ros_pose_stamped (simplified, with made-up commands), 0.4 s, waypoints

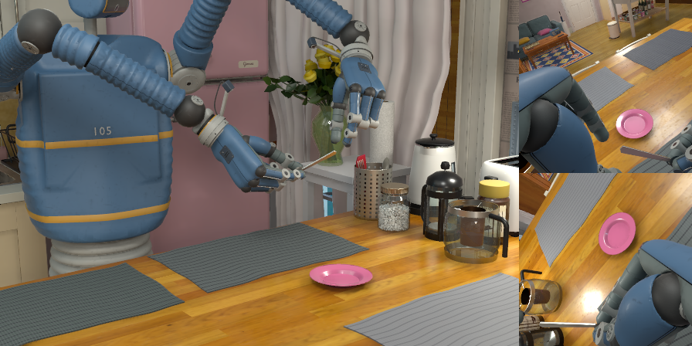R 653 405 209, -4 95 -31, 75 -17 -64, 0, tips 27 61 197, 31 87 200, 11 72 102, -18 68 90. L 678 529 297, 4 -28 -96, -100 6 -6, 29, tips 27 -36 198, 28 -111 200, 11 -70 119, -18 -64 105. Camera 2398 -384 627, -91 36 -22, 37 93 -1
right_pose: {position: {x: 0.6531, y: 0.4054, z: 0.2090}, orientation: {x: -0.731, y: -0.346, z: -0.227, w: 0.543}}
right_gripper: {position: 0.0000}
right_thumb: {thumb_x: 0.0271, thumb_y: 0.0614, thumb_z: 0.1975}
right_index: {index_x: 0.0305, index_y: 0.0868, index_z: 0.2003}
right_middle: {middle_x: 0.0107, middle_y: 0.0721, middle_z: 0.1016}
right_ring: {ring_x: -0.0185, ring_y: 0.0685, ring_z: 0.0900}
left_pose: {position: {x: 0.6785, y: 0.5293, z: 0.2966}, orientation: {x: 0.674, y: -0.725, z: 0.119, w: 0.082}}
left_gripper: {position: 0.0289}
left_thumb: {thumb_x: 0.0266, thumb_y: -0.0357, thumb_z: 0.1977}
left_index: {index_x: 0.0276, index_y: -0.1111, index_z: 0.1998}
left_middle: {middle_x: 0.0107, middle_y: -0.0697, middle_z: 0.1186}
left_ring: {ring_x: -0.0182, ring_y: -0.0642, ring_z: 0.1055}

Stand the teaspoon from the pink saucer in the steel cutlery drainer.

right_pose: {position: {x: 0.6529, y: 0.4429, z: 0.2090}, orientation: {x: -0.648, y: -0.431, z: -0.314, w: 0.544}}
right_gripper: {position: 0.0005}
right_thumb: {thumb_x: 0.0277, thumb_y: 0.0716, thumb_z: 0.1944}
right_index: {index_x: 0.0322, index_y: 0.0761, index_z: 0.1967}
right_middle: {middle_x: 0.0107, middle_y: 0.0721, middle_z: 0.1014}
right_ring: {ring_x: -0.0184, ring_y: 0.0685, ring_z: 0.0899}
left_pose: {position: {x: 0.6615, y: 0.5707, z: 0.3147}, orientation: {x: 0.722, y: -0.658, z: 0.159, w: 0.141}}
left_gripper: {position: 0.0286}
left_thumb: {thumb_x: 0.0266, thumb_y: -0.0367, thumb_z: 0.1977}
left_index: {index_x: 0.0267, index_y: -0.1121, index_z: 0.1995}
left_middle: {middle_x: 0.0110, middle_y: -0.0698, middle_z: 0.1199}
left_ring: {ring_x: -0.0182, ring_y: -0.0646, ring_z: 0.1068}
